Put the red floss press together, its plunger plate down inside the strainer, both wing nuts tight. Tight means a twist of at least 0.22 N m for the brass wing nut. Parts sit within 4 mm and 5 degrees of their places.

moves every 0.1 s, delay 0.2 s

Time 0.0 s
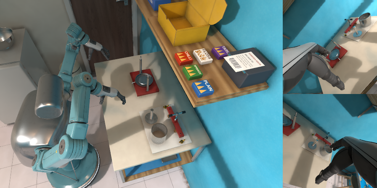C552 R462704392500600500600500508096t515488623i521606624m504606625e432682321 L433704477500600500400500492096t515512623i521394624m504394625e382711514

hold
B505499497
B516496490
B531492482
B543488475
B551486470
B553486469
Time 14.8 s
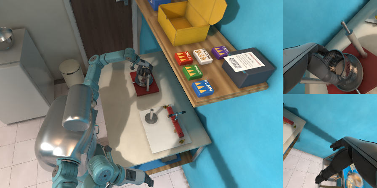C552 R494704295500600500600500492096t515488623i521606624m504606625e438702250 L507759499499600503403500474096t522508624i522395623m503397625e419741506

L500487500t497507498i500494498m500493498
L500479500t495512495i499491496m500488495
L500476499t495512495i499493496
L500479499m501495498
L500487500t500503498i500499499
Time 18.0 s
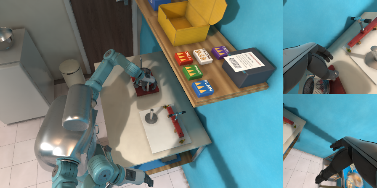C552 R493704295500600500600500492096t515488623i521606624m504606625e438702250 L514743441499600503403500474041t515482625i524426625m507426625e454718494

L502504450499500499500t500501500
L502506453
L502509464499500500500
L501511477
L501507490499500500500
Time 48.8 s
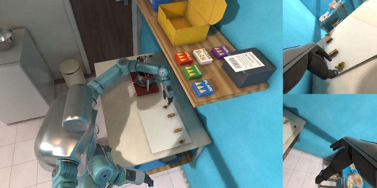C552 R494704295500600500600500492096t515488623i521606624m504606625e438702250 L547770439500600500458500591022t515479624i515428626m506456574e472728483

L496520490e499504502
L497526492e501506501
L499524497e500506501
L499521500500500500500e500507501
L499516500
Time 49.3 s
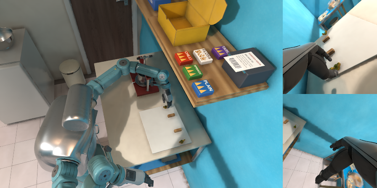C552 R494704295500600500600500492096t515488623i521606624m504606625e438702250 L546780437500600500458500591022t515479624i515428626m506456574e471730483

L498515500
L501500501500500500500
R500499501
L500501501
hold
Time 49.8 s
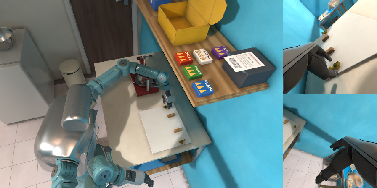C552 R493704294500600500600500492096t515488623i521606624m504606625e438702250 L547780436502600500457501590022t515479624i515428626m506456574e471731483

hold
hold
Le500492499
Le499485498
L500499500e500483497
Le500483496
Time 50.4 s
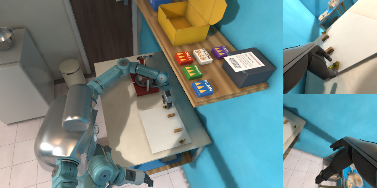C552 R493704295500600500600500492096t515488623i521606624m504606625e438702250 L546780437502600500457501590022t515479624i515428626m506456574e471728483

Le502485495
Le500484495
Le501484494
Le501485494
hold
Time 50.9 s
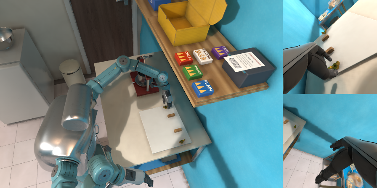C552 R493704295500600500600500492096t515488623i521606624m504606625e438702250 L546780437502600500457501590022t515479624i515428626m506456574e471719480

hold
hold
hold
L500501500500498500500
L500502500500496500500
L500501500500495500500
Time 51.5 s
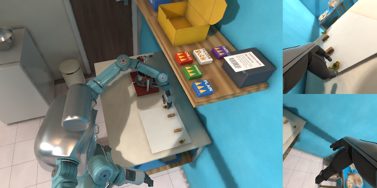C552 R493704295500600500600500492096t515488623i521606624m504606625e438702250 L546780437502600500456501590022t515479624i515428626m506456574e472717480

L499501500500495500500e497504503
L499502500500495500500e497504505
L500502500500495501500e498504503
L500501500500496501500
L499502500500496500500
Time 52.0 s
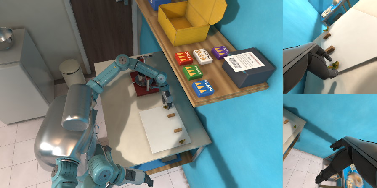C552 R493704295500600500600500492096t515488623i521606624m504606625e438702250 L546781437501600500448501586022t515479624i515428626m506456574e470718481

L499502500500495500500
L500502500500495500500e497503503
L500502500500495500500e497504504
L499502500500495500500e497503504
L499501500500495500500e498503503
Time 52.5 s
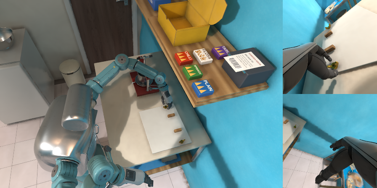C552 R493704295500600500600500492096t515488623i521606624m504606625e438702250 L546782437501600500441501581022t515479624i515428626m506456574e469718483

L500501500500495500500
L500502500500496501500
L499502500500496501500
L500502500500495500500e497504503
L500502500500495500500
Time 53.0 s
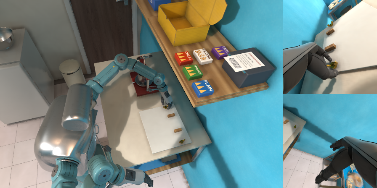C552 R493704295500600500600500492096t515488623i521606624m504606625e438702250 L546783437500600500435500576022t515479624i515428626m506456574e468719484

L499502500500496500500
L500501500500496500500e498502502
hold
hold
hold
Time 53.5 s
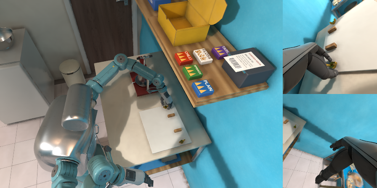C552 R493704295500600500600500492096t515488623i521606624m504606625e438702250 L546784437500600500429500570022t515479624i515428626m506456574e467720485

hold
hold
L500500499
L501500499
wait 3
Lt500495500i500506500
hold
Lt500495500i500506500
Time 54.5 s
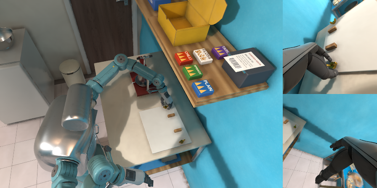C552 R493704295500600500600500492096t515488623i521606624m504606625e438702250 L546784436500600500429500571022t515479624i515428626m506456574e467720485

Lt500496500i500506500
Lt500496500i500506500
Lt500496500i500506500
Lt500496500i501507500
Lt500500499i500503499
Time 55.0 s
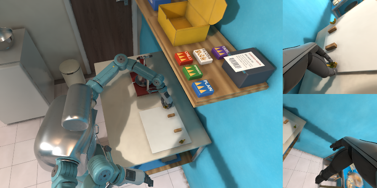C552 R493704295500600500600500492096t515488623i521606624m504606625e438702250 L546784436500600500429500571009t515471624i515437626m506456574e467720485

Lt500495499i501506498m500500499
Lt501489497i502510496m500500497
Lt501485496i502512495
Li502512496m500500497
Li502512496m500500497
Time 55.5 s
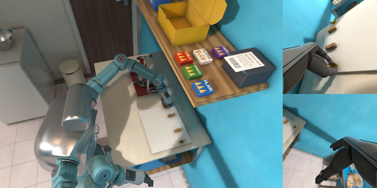C552 R493704295500600500600500492096t515488623i521606624m504606625e438702250 L546784436500600500429500571007t515471624i516441625m506456573e467720485

Lt502486496m500500497
Li502513496m500500497
hold
Lm500500497
L501494498
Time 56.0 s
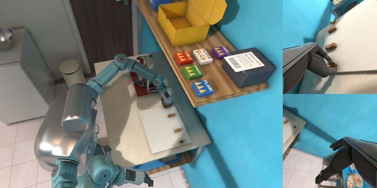C552 R493704295500600500600500492096t515488623i521606624m504606625e438702250 L546784436500600500429500571007t515470624i516441626m506456568e467720485

L504484495m500500497e502500498
L502472496500496500500
L496462501500491500500m500499497
L489457506500486500500
L484461511500483500500e479488512
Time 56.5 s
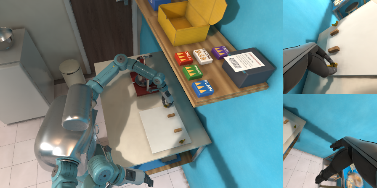C552 R494704295500600500600500492096t515488623i521606624m504606625e438702250 L546773435500600500425500566007t515470624i516441626m506456564e466717485

L482466514500482500500e477496515
L481469515500482500500e479500514
L480470515500482500500e481501512
L480471515500482501500e483501510
L480472515499482501500e485503509
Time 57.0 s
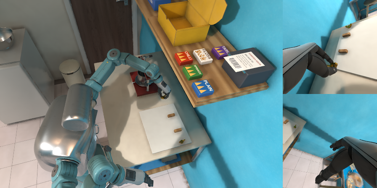C552 R493704295500600500600500492096t515488623i521606624m504606625e438702250 L537756442501600500409500542007t515470624i516441626m506455563e454715492

L481473516500482500500e488503507
L481474516500481500500e490504506
L482476516500481501500e492501504
L483478517500482501500e494501503
L483478517500482500500e496501502
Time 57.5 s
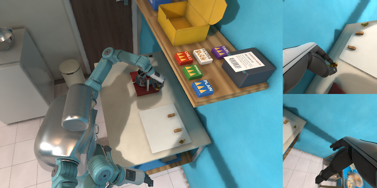C552 R493704295500600500600500492096t515488623i521606624m504606625e438702250 L527742450501600499400501509007t515470624i516441626m506455563e448716496

L484481518500482500500
L486483518501482501500
L487485519501482501500
L489487520500482500500
L490490521500482500500
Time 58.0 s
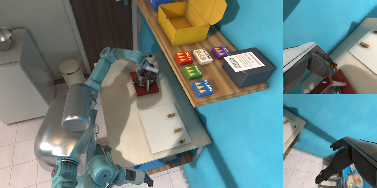C552 R493704295500600500600500492096t515488623i521606624m504606625e438702250 L519731460500600500403500475007t515470624i516441626m506455563e445716497

L491493521500482500500
L492496520500482500500
L493498521501482501500
L494503517501486501500
L496510510500492500500
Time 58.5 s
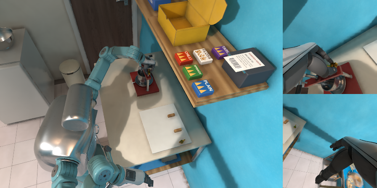C552 R493704295500600500600500492096t515488623i521606624m504606625e438702250 L514727471501600499417500445007t515470624i516441626m506455563e444716498

L498512505500496500500
hold
hold
L500500499
Lt503487496
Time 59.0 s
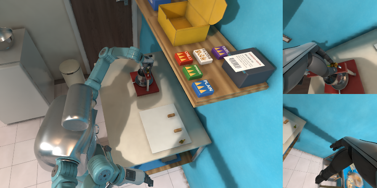C552 R493704295500600500600500492096t515488623i521606624m504606625e438702250 L513731475500600500424500435007t515470624i516441626m506455563e443718499

L501501500
L501503500
L502505499
L502505499
L502505499
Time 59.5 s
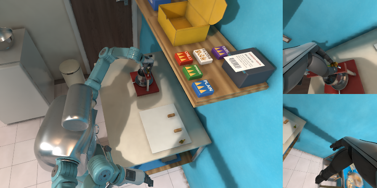C552 R493704295500600500600500492096t515488623i521606624m504606625e438702250 L513731475500600500424500436007t517469624i516440626m506455563e443718499

L502505500t500488497
L502505500
L502505500
L501505499
L500505500
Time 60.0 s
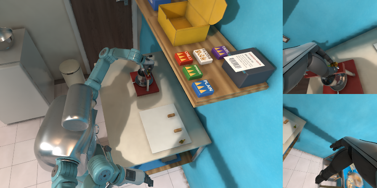C552 R493704295500600500600500492096t515488623i521606624m504606625e438702250 L514734475500600500424500436007t517470624i516441626m506455563e443719499

L500505500
L500506500
L500506500
L500505500
L500504500
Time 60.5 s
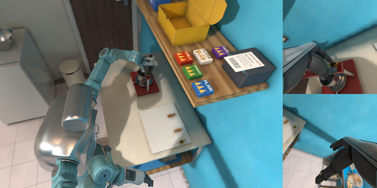C552 R493704295500600500600500492096t515488623i521606624m504606625e438702250 L514737475500600500424500435007t516470624i516441626m506455563e443720500

hold
L500500500
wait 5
L500500499t501488497i502512496
L500500498t500495499i500505499
L499499498t500501500i499500500
L498498497i500499500
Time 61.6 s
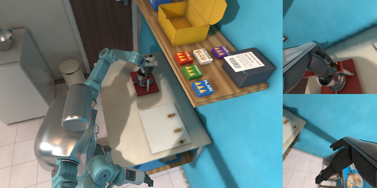C552 R493704295500600500600500492096t515488623i521606624m504606625e438702250 L514738475500600500424500435007t516470624i516440626m506455563e443721500

L497498496t500502500i500499499
L497498496t500503500
L497497496t500505500i500500499
L497497496t500509500i501493499m500501505
L497497496t500512500i501489498m500501504
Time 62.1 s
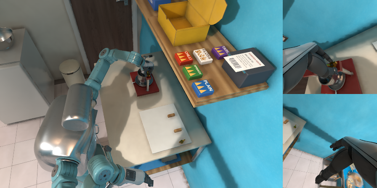C552 R493704295500600500600500492096t515488623i521606624m504606625e438702250 L513737474500600500424500436013t516472624i515433626m506455563e443720500

L497497497t500508500i501490498m500502508
Lt499503500i500494499m500501507
Li500500501m500500506
hold
Li499503500
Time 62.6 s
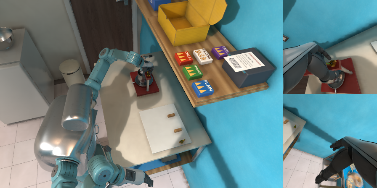C552 R493704295500600500600500492096t515488623i521606624m504606625e438702250 L512736472500600500424500436029t515483624i516421624m506457572e443720500

L500500499m500500501
L503500492500502501500i500501500
L504499485500504501500
L496499482500505500500
L486500485500506500500
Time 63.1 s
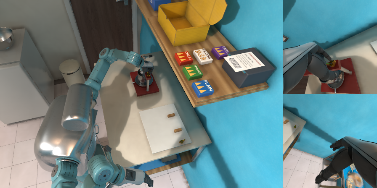C552 R493704295500600500600500492096t515488623i521606624m504606625e438702250 L513736469500600500422500438028t515483624i515424625m506457574e444718499

L479500494500506500500
L477500503500506500500
L481501513500505500500i500503500
L488501521500505501500i499504500
L499500524500505501500
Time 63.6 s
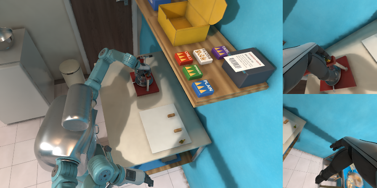C552 R493704295500600500600500492096t515488623i521606624m504606625e438702250 L505736467500600500416501446029t515483624i516421626m506457574e439723501

L510500523500505500500
L519501514500505500500
L523502504500505500500
L520501491500505500500i499495500
L513501483500506500500i500495500
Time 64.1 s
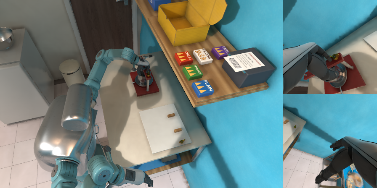C552 R493704295500600500600500492096t515488623i521606624m504606625e438702250 L508736476500600500411500454025t515483624i515428625m506457574e437725502

L502500479500506500500i500496500
L491500480500506500500i501498500
L482500487500506500500i501501500
L477500496500506500500
L478500509500505500500i501504500
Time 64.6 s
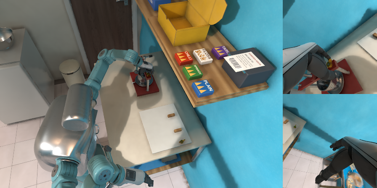C552 R493704295500600500600500492096t515488623i521606624m504606625e438702250 L509737467500600501407500464030t515483624i514419625m506457574e439724502

L484500518500505500500i501505500
L494500523500505500500i500506499
L505500524500505501500i499505499
L515501519500505501500
L522502510500505500500
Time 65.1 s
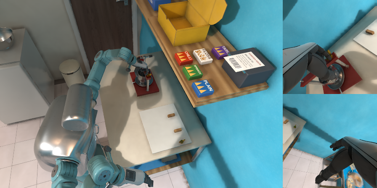C552 R493704294500600500600500492096t515488623i521606624m504606625e438702250 L502736474500600501403500474027t515483624i516426625m506457574e431730504

L522502498500505500500i499496501
L518501488500505500500i499494501
L508500480500506500500i500494501
L498500478500506500500
L487500483500506500500i501498500
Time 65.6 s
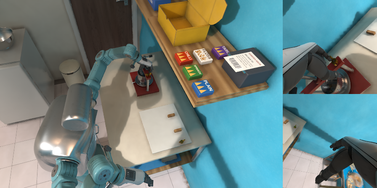C552 R493704295500600500600500492096t515488623i521606624m504606625e438702250 L511737474500600501401500483027t515482624i514425625m506457574e436727503

L480500492500505500500
L478500503499505500500i501502500
L480500513499506500500i501504500
L489500521500506500500i500506500
L499500524500505500500
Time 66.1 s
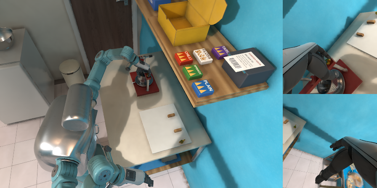C552 R493704295500600500600500492096t515488623i521606624m504606625e438702250 L503737470500600500400500494030t515483624i515419625m506457574e430731504

L511501521500505500500i499506500
L519501516500505500500
L523501505501505501500
L522501494501505500500i498496500
L514502484500505500500i499494500
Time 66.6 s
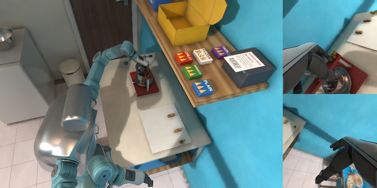C552 R493704295500600500600500492096t515488623i521606624m504606625e438702250 L508737479500600500400500505024t515483624i516430625m506457574e431731504

L505501478500505500500i499493500
L493500480500506500500i500495500
L484500485500506500500i500497500
L478500497500506500500i501500500
L478500507500506500500
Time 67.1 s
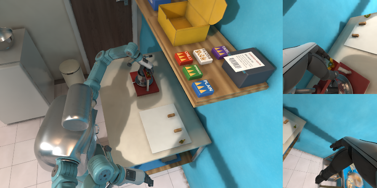C552 R494704295500600500600500492096t515488623i521606624m504606625e438702250 L508737471500600501401500515029t515482624i514420625m506457574e433730504

L485500518500505500500i501504500
L494500524500505500500i501505500
L506501523500505501500i501506500
L515501519500505501500i500505500
L522501510500505500500i499503500
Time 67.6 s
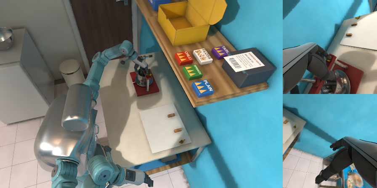C552 R493704294500600500600500492096t515488623i521606624m504606625e438702250 L502737478500600501403500525028t515483624i516422625m506457574e427733505

L524501500500505500500
L519501489500505500500i498497500
L512502481500505500500i498494500
L500501479501505500500i499493500
L489500482500505500500i500494500
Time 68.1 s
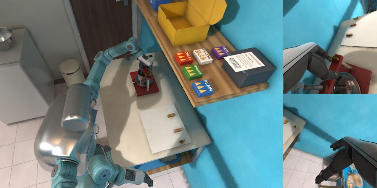C552 R493704295500600500600500492096t515488623i521606624m504606625e438702250 L511737478500600500406500534025t515483624i515429625m506457574e434730504

L484500490500504500500
L483500498i501499501
L485500503i501503501
L487500505i502508500
L489501506i503513500
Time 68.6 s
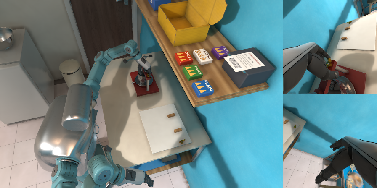C552 R494704295500600500600500492096t515488623i521606624m504606625e438702250 L506737473501600501408500540033t515482624i513413625m506457574e430732505

L491501507i503518500
Li503523500
Li502527499
Li501526498
Li501527497
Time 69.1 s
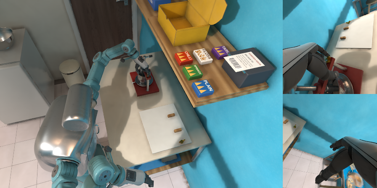C552 R494704294500600500600500492096t515488623i521606624m504606625e438702250 L503737475501600500409500541034t515483624i516411626m506457574e428733505

Li502528496
Li502529496
Li502529495
Li502530495
Li502530494
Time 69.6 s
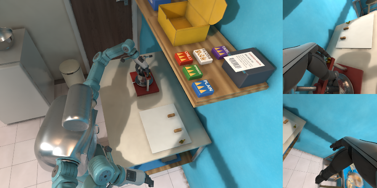C552 R494704294500600500600500492096t515488623i521606624m504606625e438702250 L503737474501600500409500541031t515482624i515416626m506457574e428733505

Li502531494
Li503532493
Li503532493
Li503533492
L494500505i503533492
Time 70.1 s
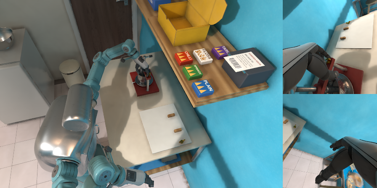C552 R494704294500600500600500492096t515488623i521606624m504606625e438702250 L503737474501600500409500541030t515482624i515419626m506457574e428733505

Li504534491
L495500505
L498500502i505535491
L502499499
L504497498i504533490
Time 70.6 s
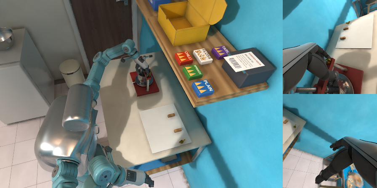C552 R494704294500600500600500492096t515488623i521606624m504606625e438702250 L504737474500600500409500541029t515482624i515421625m506457574e429732505

L505493498i503528491
L503484501i501519493
L505480496i497484506
L512486482i496473508e515486494
L520495468500501500500i497475506e519484493
